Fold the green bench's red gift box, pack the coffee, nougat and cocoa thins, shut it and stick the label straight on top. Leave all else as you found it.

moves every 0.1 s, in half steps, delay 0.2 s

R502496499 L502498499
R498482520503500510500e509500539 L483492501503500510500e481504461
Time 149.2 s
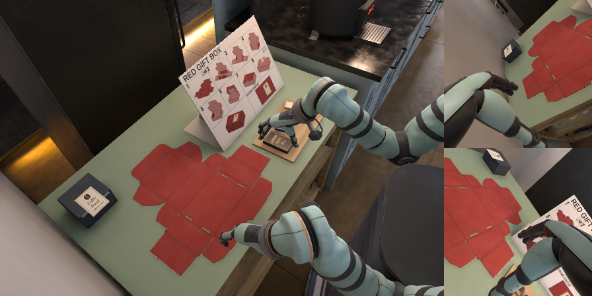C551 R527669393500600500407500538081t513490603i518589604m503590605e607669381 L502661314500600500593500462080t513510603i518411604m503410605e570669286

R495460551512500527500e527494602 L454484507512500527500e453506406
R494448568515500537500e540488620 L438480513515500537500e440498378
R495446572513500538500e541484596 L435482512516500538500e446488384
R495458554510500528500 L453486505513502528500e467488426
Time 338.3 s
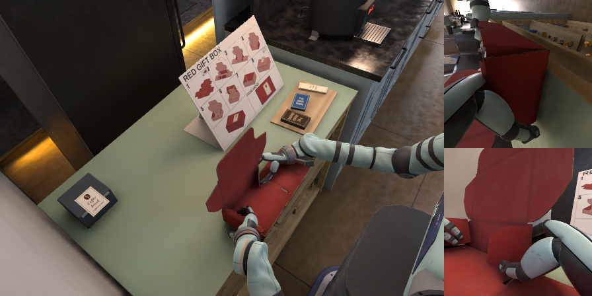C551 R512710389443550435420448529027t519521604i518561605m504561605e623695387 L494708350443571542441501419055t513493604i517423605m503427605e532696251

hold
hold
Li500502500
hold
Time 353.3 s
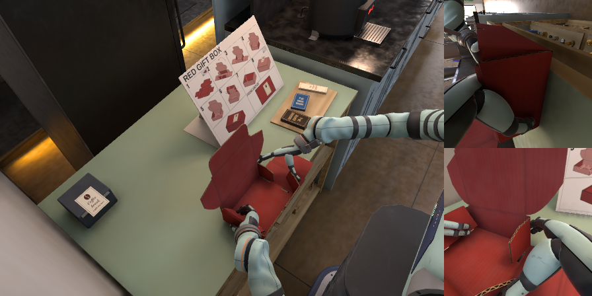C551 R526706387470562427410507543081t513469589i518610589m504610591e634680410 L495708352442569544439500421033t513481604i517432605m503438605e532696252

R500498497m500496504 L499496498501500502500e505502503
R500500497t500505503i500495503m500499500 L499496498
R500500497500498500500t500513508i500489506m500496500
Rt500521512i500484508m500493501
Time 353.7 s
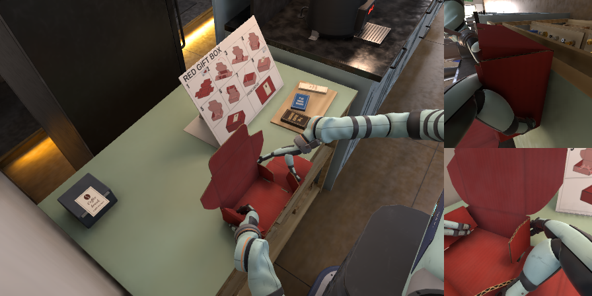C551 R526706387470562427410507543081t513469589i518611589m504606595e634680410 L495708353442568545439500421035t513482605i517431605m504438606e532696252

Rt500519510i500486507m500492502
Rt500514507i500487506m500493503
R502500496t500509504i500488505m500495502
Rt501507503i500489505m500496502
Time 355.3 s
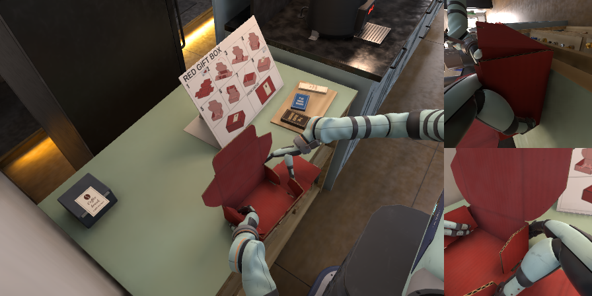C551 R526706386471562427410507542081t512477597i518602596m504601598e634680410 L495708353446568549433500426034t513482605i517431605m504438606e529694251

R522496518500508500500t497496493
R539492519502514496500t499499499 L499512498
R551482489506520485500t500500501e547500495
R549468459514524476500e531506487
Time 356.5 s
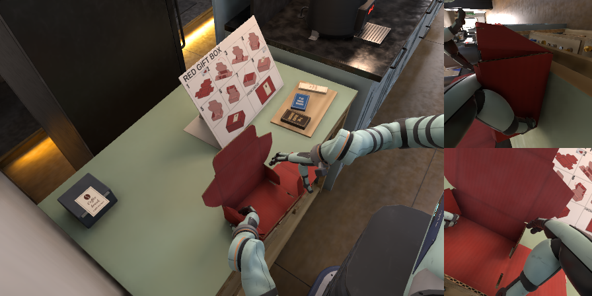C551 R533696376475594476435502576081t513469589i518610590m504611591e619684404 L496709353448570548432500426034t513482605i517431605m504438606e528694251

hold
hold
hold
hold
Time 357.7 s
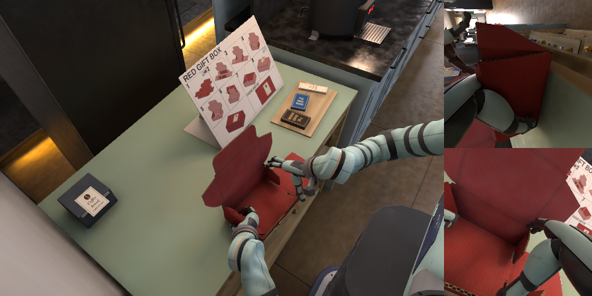C551 R530697374477597490440494580081t513469589i518610590m504611591e611687398 L495708353448570548432500426034t513482605i517431605m504438606e528694251

R502506499
R502506499
R500504500
R500502500 L498506501
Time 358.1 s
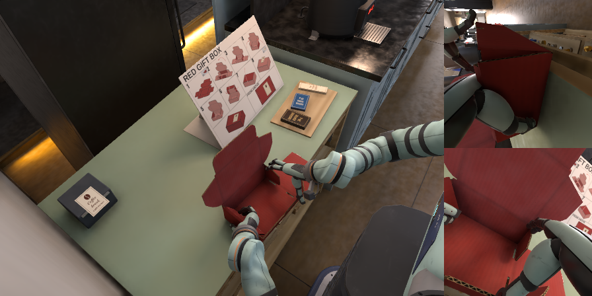C551 R531699373477597491440493580081t513469589i518610590m504611591e612687397 L495708353448570548432500426034t513482605i517431605m504438606e528694251

L498502501505502506500
L500498500
Rm499498501 L500494500504502505500t500500499
R503502497500500500500
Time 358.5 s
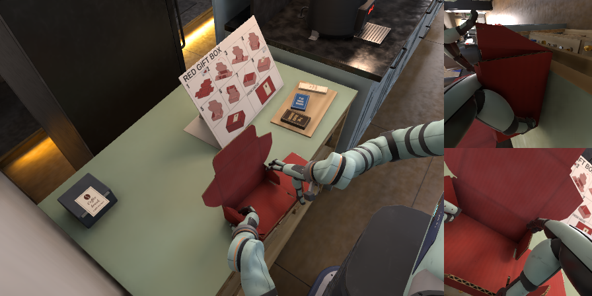C551 R531700373477597492440493580081t513469589i518610590m504612590e612687397 L495708353447570549432500427034t513482605i517431605m504438606e528694251

R506504495501500502500
R506504495501500502500
R506506495501500502500m499496502
R508508494501500502500 Lt500499500
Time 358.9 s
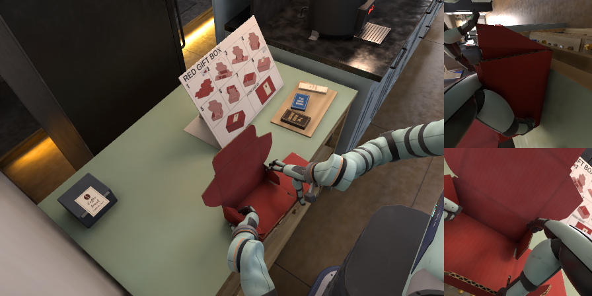C551 R531700373476597493441491580081t513469589i518610590m504613590e612687397 L495708353447568550431500428035t513482604i517431605m504437606e528694251

R508508494501500502500 Lt500498500i500501500m500502499
R507508496501500502500m499495503
R507506496501500502500
R505504496m499494504
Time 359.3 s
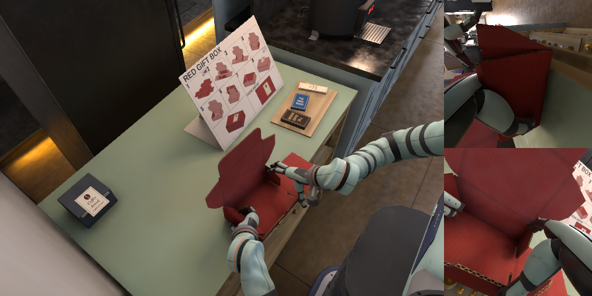C551 R532701372474597495441488580081t513469589i518610590m504613589e614688397 L495708353447568550431500428034t513481604i517431605m504438605e528694251

Rm499493504 Lt500501500m500501500
Li500499500
Rm499493504
hold
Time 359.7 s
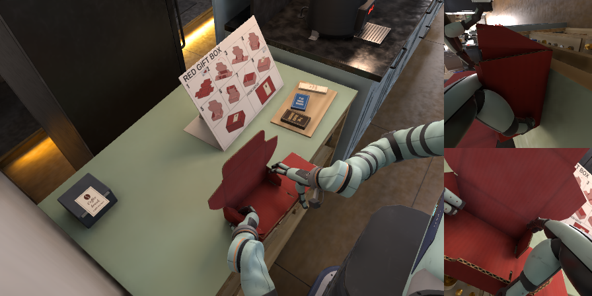C551 R532702372473596497441486579081t513469589i518610590m504613589e614688397 L495708353447568550431500428033t513481604i517431605m504438605e528694251

Rm499493504
Rt494503503 Lt500498500i500501500
Rt490511508 Lt500497500i500502500
Rt491512509 Lm500502499
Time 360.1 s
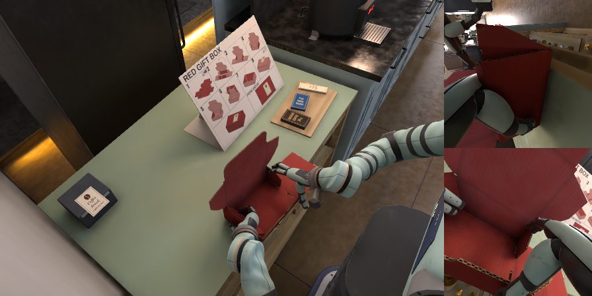C551 R532702372473596497441486579081t513469589i518610590m504611590e614688397 L495708353447568550431500428035t513482604i517431605m504438605e528694251

Rt493511507 Lt500499500i500501500
Rt494513506
Rt492516505 Lt500501500i500499500m500501500
Rt492517503
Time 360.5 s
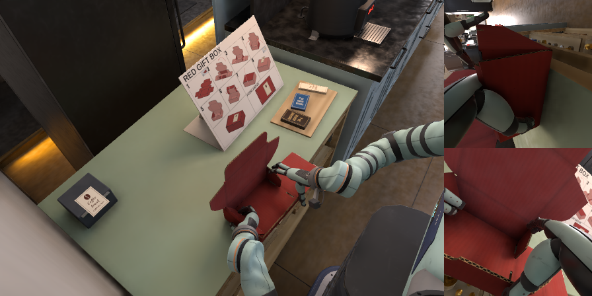C551 R532702372473596497441486579081t503481598i518610590m504611590e614688397 L495708353447568550431500428032t513480604i517432605m504438605e528694251

hold
Rt497504500
Rt503496500 Li500499500
hold
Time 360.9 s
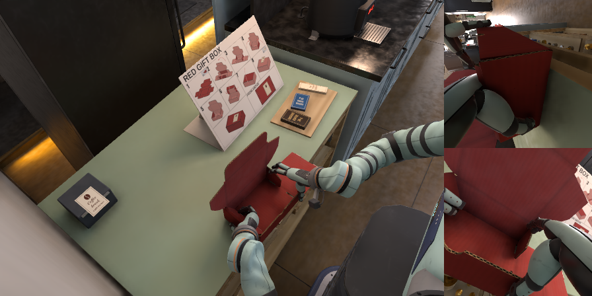C551 R532702372473596497441486580081t494496601i518610590m504611590e614688397 L495708353447568550431500428034t513481604i517431605m504438605e528694251

Lt500501500
Rt495488494
Rt493487491 Lt500500501
Rt492487490 Lt500498500i500501500
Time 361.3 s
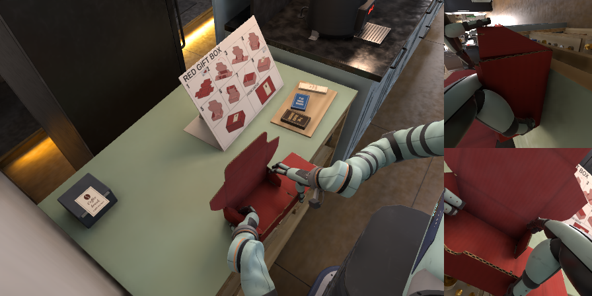C551 R532702372473596497441486579081t497491601i518610590m504611590e614688397 L495708353447568550431500428034t513482604i517431605m504438605e528694251

Rt500496498 Lt501495500i500502500
Rt504504504 Lt501497500
Rt505507506 Lt500499500i500501500
Rt502502502 Lt500501500i500499500
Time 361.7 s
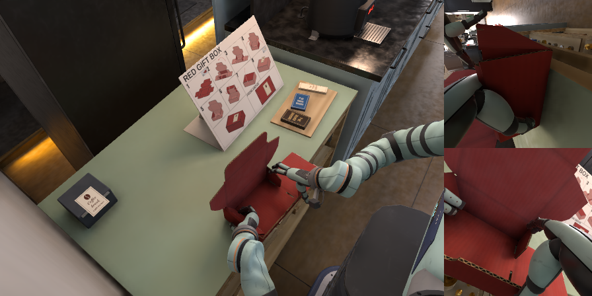C551 R532702372473596497441486579081t490478592i518610590m504611590e614688397 L495708353447568550431500428033t513481604i517431605m504438605e528694251

Rt502506503
Rt503511505 Lt500501500
Rt503517506
Rt503519506
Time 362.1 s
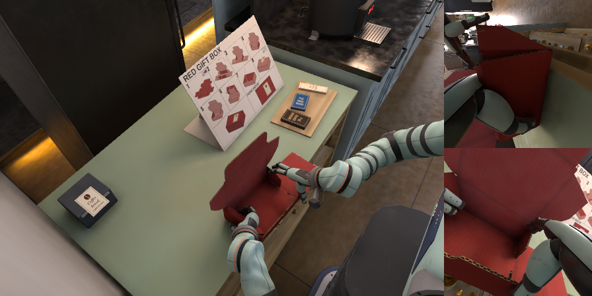C551 R532702372473596497441486579081t494484598i518610590m504611590e614688397 L495708353447568550431500428033t513481604i517431605m504438605e528694251

Rt501514503
Rt499504501 Li500499500m499500500
Rt496494497
hold
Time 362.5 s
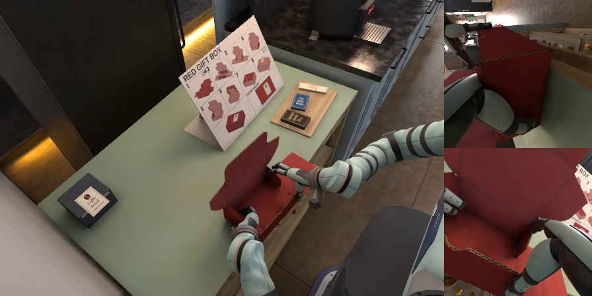C551 R533702371473596497441486579081t497501603i518610590m504611590e614688397 L495708353447568550431500428034t513482604i517431605m504438605e528694251

Lm501501500
Rt490493494
Rt488497494
Rt489499495
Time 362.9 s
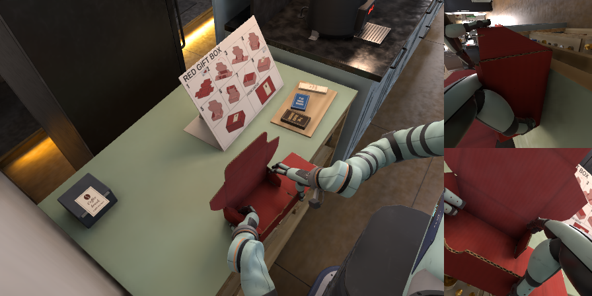C551 R532702372473596497441486579081t493495601i518610590m504611590e614688397 L495708353447568550431500428035t513482604i518430605m503438605e528694251

Rt492502496
Rt495501497
Rt499499499 L500498500t501492498i500505499m500503499
Rt501498500 L499498498t502482495i500512499m500507498
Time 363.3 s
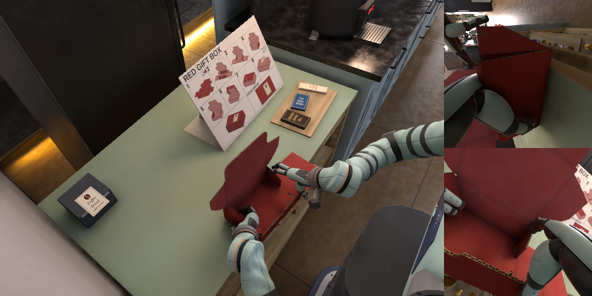C551 R532702372473596497441486579081t480492594i518610590m504611590e614688397 L495708353447568550431500428035t513482604i518430605m504438605e528694251

Rt502498501 L497496497t503473491i500518497m500510497
Rt499499499 L497496497t502479493i500513498
L497496497t502478492i500509498m500506498
L499498496
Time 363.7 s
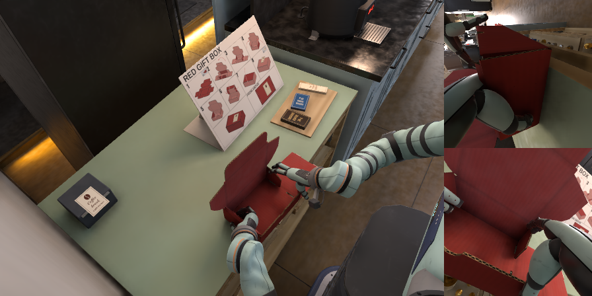C551 R532702372473596497441486580081t481490594i518610590m504610590e614688397 L494707352446568550432499427018t514474603i518442604m504445603e528694251

L499498496503504500500t501475490i500509498m500507499
L499498496m500508499
L498498494t501476490i499509498m500508499
Rt499500499 L498498494t501475489i499507498m500508498
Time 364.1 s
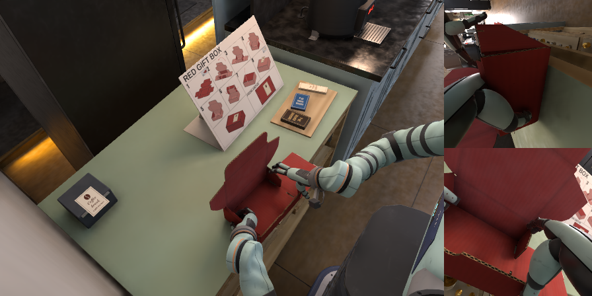C551 R533702372473596497441486579081t479489592i518610590m504610590e614688397 L494707352446569549432498427009t514470603i518447603m504449603e527693250

L499498496t501475488i499508497m500509497
Rt499500500 Lt501475488
Rt500501501 Li500508497m500510496
hold
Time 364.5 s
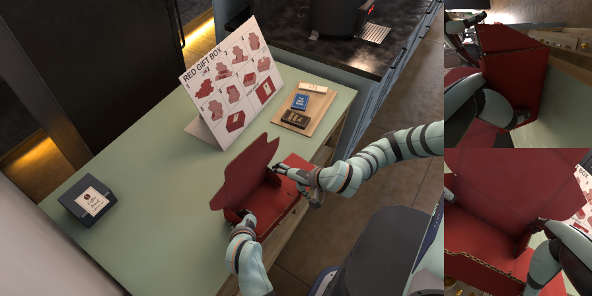C551 R533702372473596497441486580081t479488592i518610590m504610591e614688397 L493707351446569548432498427005t514468603i517450603m503451604e527693250

Rt500500499
L500496497m501509496
hold
Rt500501501 L500496497506504501500
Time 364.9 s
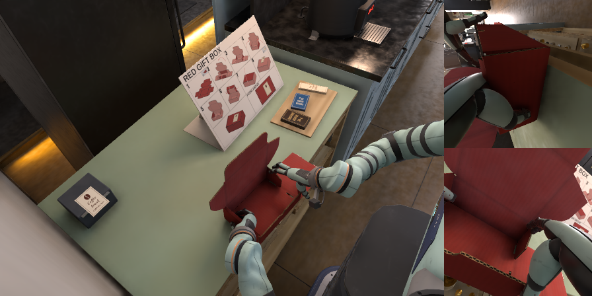C551 R533702372473596497441486580081t478488592i518610590m504610591e614688397 L493707351446569548432498427004t514468603i517451603m503451604e526693250

L502498499
hold
Rt499500500 Lt500476489i500506498
L502502499t500478490i500504498m500508496
L502508499t499480491i500503499m500507497e509506498
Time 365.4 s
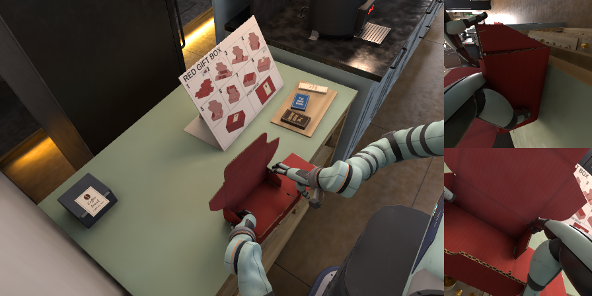C551 R532702372473596497441486579081t479489592i518610590m504610591e614688397 L493707351446569548432499427004t514468603i517451603m504451604e526693250

Rt499500499e498496507 L500514497t499481491i500502499e512506498
L499518498t500481492
L499524498t503481492i500504499m501505498
L497528497
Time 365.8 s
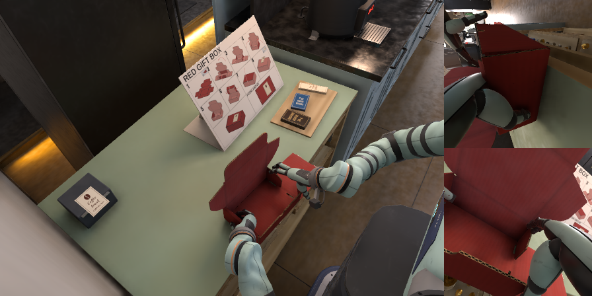C551 R533702372473596497441486579081t479488592i518610590m504609591e614688398 L493708351447569548432499426004t512468604i518451603m503451604e527693250

L496528498t504482492
L496526498505508503500
Li499503499
Lt505482493
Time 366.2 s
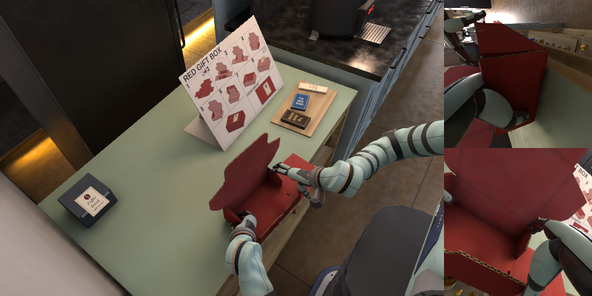C551 R533702372473596497441486579081t478488592i518610590m504609591e614687398 L494708351447570547433499426004t510469603i518451603m504451604e527693250

hold
Li500503499
Rt504498502i500496503m499492506
R496502498t521491505i500495504m499495505
R496498498t532482498i500500499m499500501 L496522498
R497494497t526483495
